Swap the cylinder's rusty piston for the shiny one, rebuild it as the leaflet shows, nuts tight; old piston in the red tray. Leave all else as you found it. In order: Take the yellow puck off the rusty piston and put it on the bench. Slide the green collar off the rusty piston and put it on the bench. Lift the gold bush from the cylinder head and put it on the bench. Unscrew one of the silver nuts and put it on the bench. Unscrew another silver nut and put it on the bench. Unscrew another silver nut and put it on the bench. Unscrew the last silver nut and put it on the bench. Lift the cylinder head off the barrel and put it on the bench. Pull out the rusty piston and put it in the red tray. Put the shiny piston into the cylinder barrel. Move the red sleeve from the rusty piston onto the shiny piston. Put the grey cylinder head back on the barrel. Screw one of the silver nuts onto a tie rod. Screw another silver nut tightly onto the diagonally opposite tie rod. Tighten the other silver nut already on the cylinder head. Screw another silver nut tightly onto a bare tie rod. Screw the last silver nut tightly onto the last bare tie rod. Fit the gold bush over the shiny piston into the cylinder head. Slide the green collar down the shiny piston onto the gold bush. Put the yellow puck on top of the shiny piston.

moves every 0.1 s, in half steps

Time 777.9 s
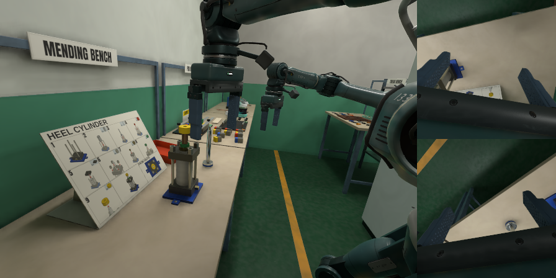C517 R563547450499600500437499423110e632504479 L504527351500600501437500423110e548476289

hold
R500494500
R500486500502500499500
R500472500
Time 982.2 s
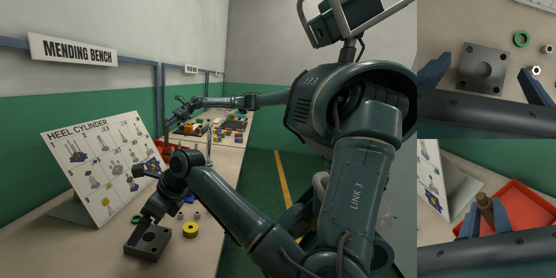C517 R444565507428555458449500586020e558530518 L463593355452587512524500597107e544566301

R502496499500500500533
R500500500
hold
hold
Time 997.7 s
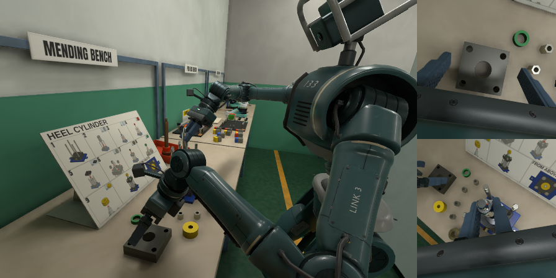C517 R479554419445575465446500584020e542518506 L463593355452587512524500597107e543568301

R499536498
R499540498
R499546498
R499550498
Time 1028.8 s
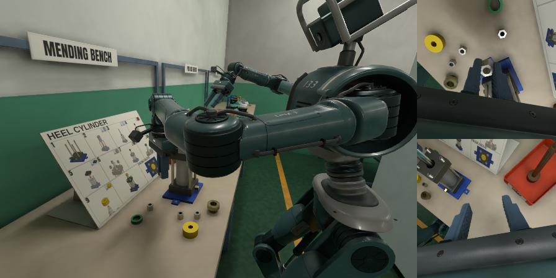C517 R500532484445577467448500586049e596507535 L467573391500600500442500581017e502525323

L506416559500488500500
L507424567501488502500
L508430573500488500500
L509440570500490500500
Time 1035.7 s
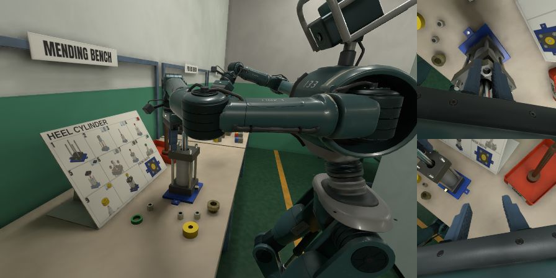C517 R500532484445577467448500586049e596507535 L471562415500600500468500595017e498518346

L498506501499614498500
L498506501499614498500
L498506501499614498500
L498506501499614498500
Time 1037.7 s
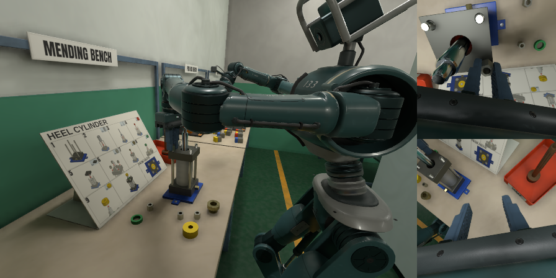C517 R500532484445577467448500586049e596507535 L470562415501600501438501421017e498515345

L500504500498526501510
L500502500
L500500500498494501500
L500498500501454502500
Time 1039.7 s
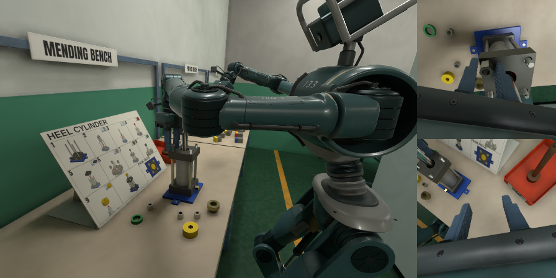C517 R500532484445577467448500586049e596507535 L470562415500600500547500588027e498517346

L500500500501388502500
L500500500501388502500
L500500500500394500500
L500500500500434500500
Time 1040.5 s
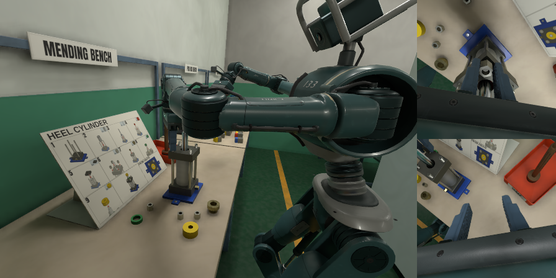C517 R500532484445577467448500586049e596507535 L470562415500600500467500594018e498517346

hold
hold
hold
hold
L499500503500544500500
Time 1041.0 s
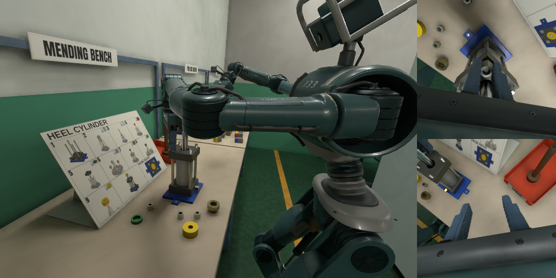C517 R500532484445577467448500586049e596507534 L470562414500600500470500595017e498517346

L499500503500586500500
L499500503500602500500
L500500500499604498500
L500500500499604498500
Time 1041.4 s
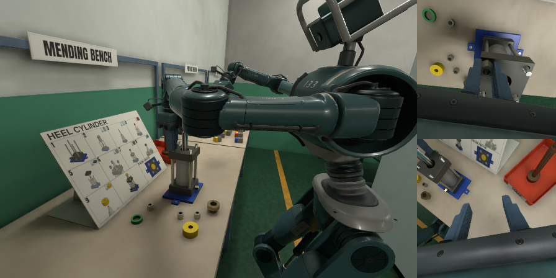C517 R500532484445577467448500586049e596507535 L470562415500600500544500590017e498517346

L500500500499604498500
L500500500499602498500
L500500500499602498500
L498500501497604499500
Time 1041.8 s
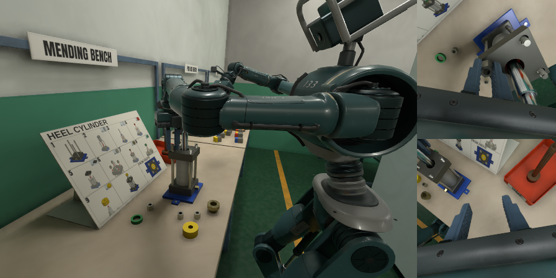C517 R500532484445577467448500586049e596507535 L470562415500600501594500535017e498516345

L498500501497604499500
L497500499497602499500
L497500499497602499500
L497500499497602499500
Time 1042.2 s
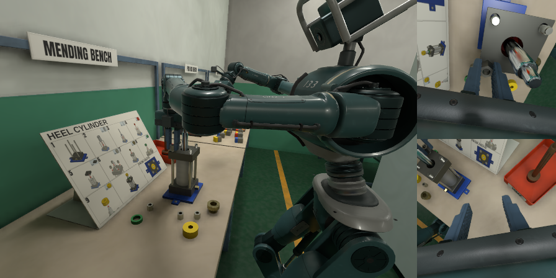C517 R500532484445577467448500586049e596507535 L470562415500600501592500461017e498516345

L497500499497604499500
L497500499498604501500
L497498499498602501500
L496498500498602501500
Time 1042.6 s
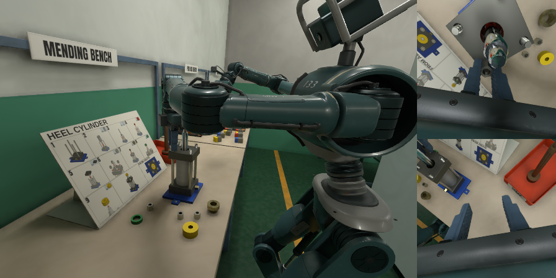C517 R500532484445577467448500586049e596507535 L471562415500600501539501408017e498515345

L496498500498602501500
L496498500498602501500
L496498502498602501500
L496498502498604501500
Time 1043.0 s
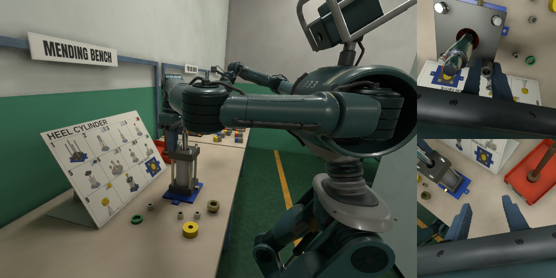C517 R500532484445577467448500586049e596507534 L471562415500600501464501407017e498515345

L496498502498596501500
L496498502498560501500
L496498502498522501510
hold
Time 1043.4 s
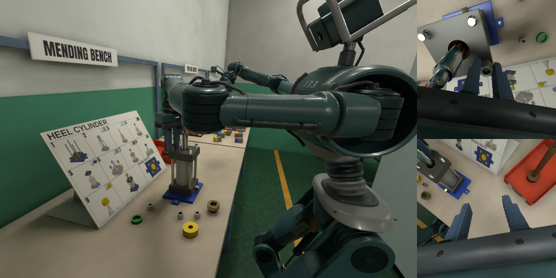C517 R500532484445577467448500586049e596507534 L470562415500600501433501426018e498515345

L496500502498492501500
L500502500498456501500
L500502500500416500500
L500502500500398500500
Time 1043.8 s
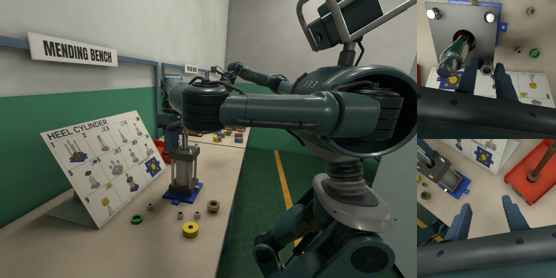C517 R500532484445577467448500586049e596507535 L470562415500600500468500405027e498515346

L500500500501396502500
L500500500501394502500
L500500500500394500500
L500500500500394500500
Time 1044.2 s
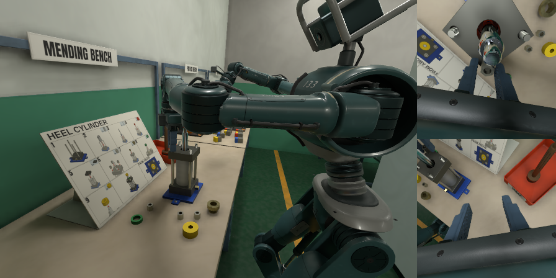C517 R500532484445577467448500586049e596507535 L470562415500600500536500407027e498515346

L501500502501394502500
L500500500501394502500
L500500500500396500500
L500500500500394500500
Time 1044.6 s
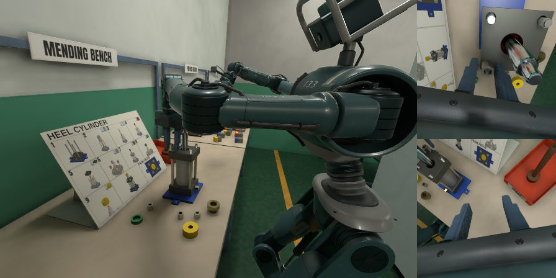C517 R500532484445577467448500586049e596507535 L470562415500600500595500468027e498515346

L500500500500394500500
L500500500501394502500
L500500500501394502500
L500500500501396502500
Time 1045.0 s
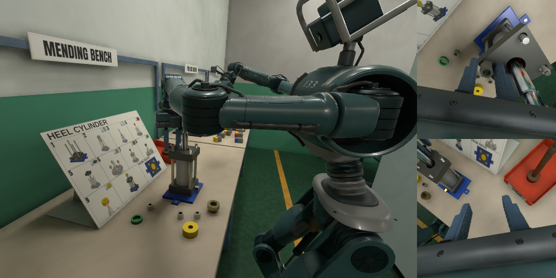C517 R500532484445577467448500586049e596507535 L470562415500600500589500545027e498516346

L500500500500402500500
L500500500500438500500
L500500500500478500500
hold
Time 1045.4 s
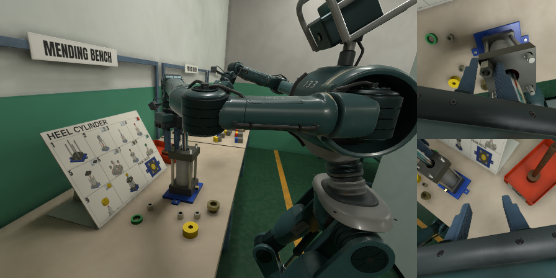C517 R500532484445577467448500586049e596507535 L470562415500600500567500575027e498516346

L500500500500500500473
hold
hold
hold
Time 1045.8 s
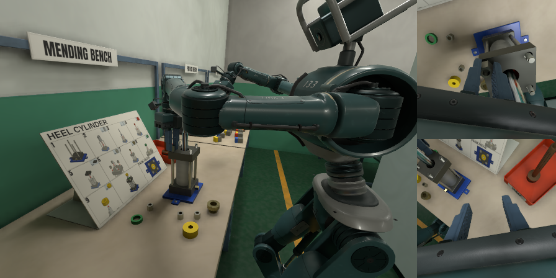C517 R500532484445577467448500586049e596507535 L470562415500600500567500575017e498516346

hold
hold
L500500500500544500500
L500500500500588500500
L499500498500604500500
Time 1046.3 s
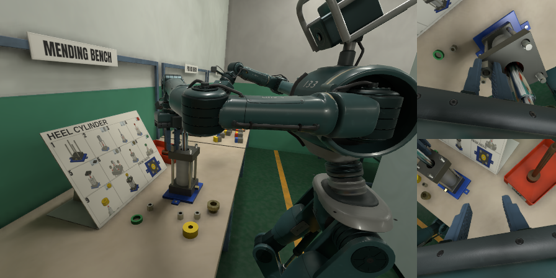C517 R500532484445577467448500586049e596507535 L470562415500600500591500541017e498516346

L499500498500604500500
L499500498499606498500
L497498499499606498500
L497498499499604498500
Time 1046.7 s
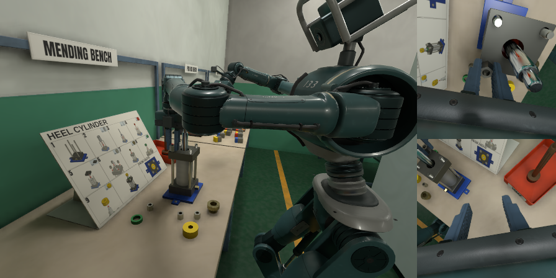C517 R500532484445577467448500586049e596507535 L471563415500600500594500465017e498516346

L497498497500606500500
L495498498500606500500
L495498498497604499500
L495498498498606501500
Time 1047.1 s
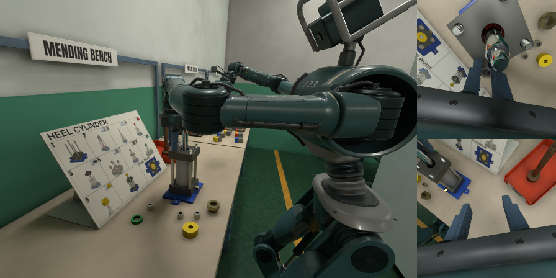C517 R500532484445577467448500586049e596507535 L471563415500600501542501409017e498515345

L494498501500606500500
L494498501500604500500
L494498501498604501500
L494498501498606501500
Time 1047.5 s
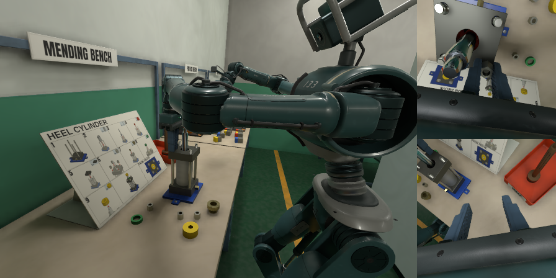C517 R500532484445577467448500586049e596507535 L471563414500600501465501406017e498515345

L495498502498598501500
L495498502498562501500
L495498502498522501510
L495498504
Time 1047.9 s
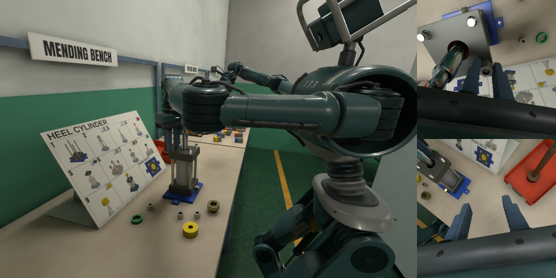C517 R500532484445577467448500586049e596507535 L470562415500600501433500426024e498515345

L497500503497492499500
L501502502500454500500
L500500500500412500500
L500500500500390500500
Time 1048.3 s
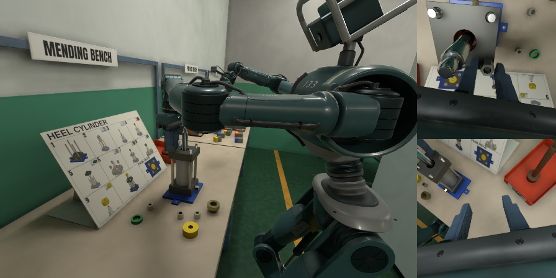C517 R500532484445577467448500586049e596507535 L470562415500600500471500404027e498515346

L500500500500388500500
L500500500501388502500
L500500500501388502500
L500500500500386500500
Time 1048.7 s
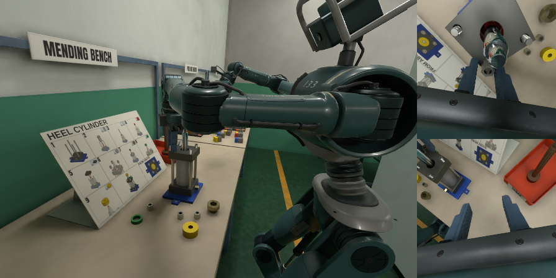C517 R500532484445577467448500586049e596507535 L470562415500600500551500414027e498515346

L500500500500386500500
L500500500501386502500
L500500500501388502500
L500500500500388500500
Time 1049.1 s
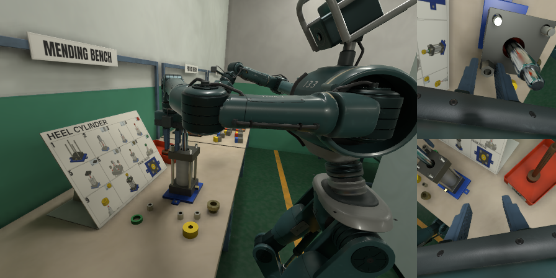C517 R500532484445577467448500586049e596507535 L470562415500600500598500481027e498515346

L500502500500388500500
L500502500501388502500
L500500500501388502500
L500498500500386500500
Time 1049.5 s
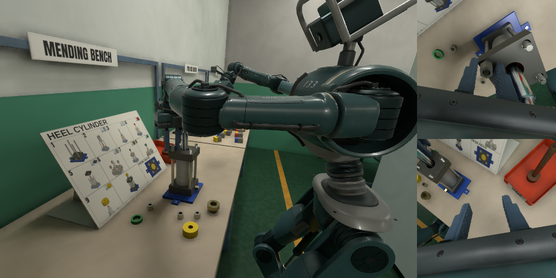C517 R500532484445577467448500586049e596507535 L470563415500600500580500560027e498516346

L500500500500386500500
L500500500501386502500
L500500500501388502500
L500500500500388500500
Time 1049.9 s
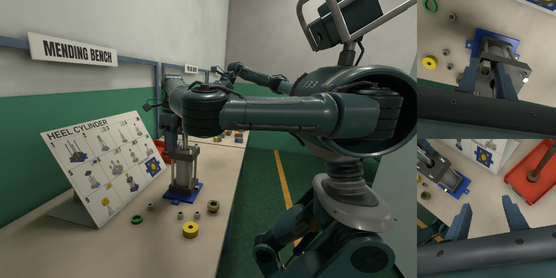C517 R500532484445577467448500586049e596507535 L470563415500600500509500600027e498517346

L500500500500394500500
L500500500500434500500
hold
L500500500500496500500
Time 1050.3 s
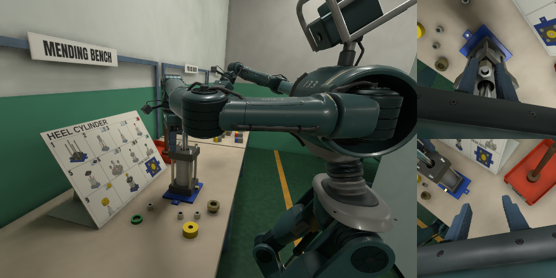C517 R500532484445577467448500586049e596507535 L470563415500600500469500595027e498517346

L500500500500500500473
hold
hold
hold
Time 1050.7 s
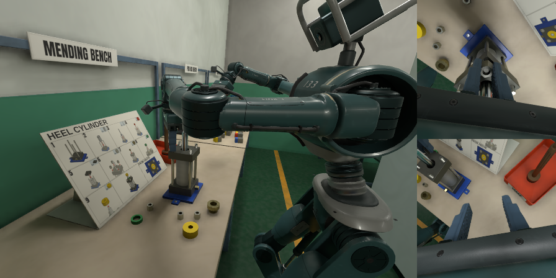C517 R500532484445577467448500586049e596507535 L470563414500600500469500595017e498517346

hold
hold
L499500503500546500500
L499500503500594500500
L499500503500614500500
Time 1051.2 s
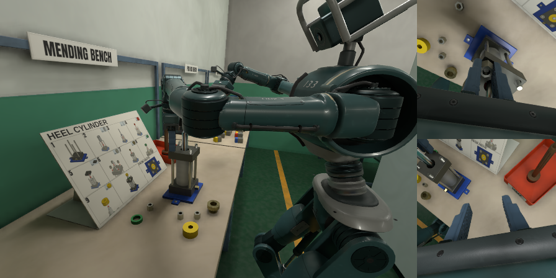C517 R500532484445577467448500586049e596507535 L470563415500600500501500600017e498517346

L499500503500614500500
L499500503499614498500
L499500503499614498500
L499500503499614498500
